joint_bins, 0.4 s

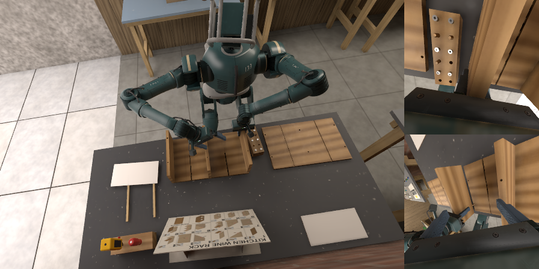R joints 106 66 -101 117 -58 60 47, 402 -156 205, 3 62 -79, -5 -78 -62, 110. L joints 115 10 -119 118 -76 59 96, 317 8 89, 0 0 -100, -3 -100 0, 16. Torso joints 352. Base. Camera 847 -201 1105, -49 -1 -87, 14 99 -8

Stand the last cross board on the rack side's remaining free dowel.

128 128 128 128 128 128 128 255 126 126 126 129 124 126 132 1 128 128 128 128
